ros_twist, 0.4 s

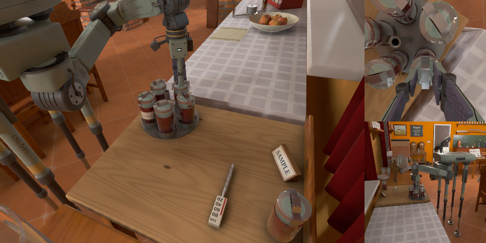R 513 252 138, 0 0 -100, -51 86 0, 26. Base. Camera 802 -331 504, -34 67 -66, 91 40 -7

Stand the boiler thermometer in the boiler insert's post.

twist: {linear: {x: 0.009, y: -0.017, z: 0.072}, angular: {x: 0.02, y: 0.00, z: 0.07}}
gripper: {position: 0.048}
cmd_vel: {linear: {x: 0.000, y: 0.000}, angular: {z: 0.000}}
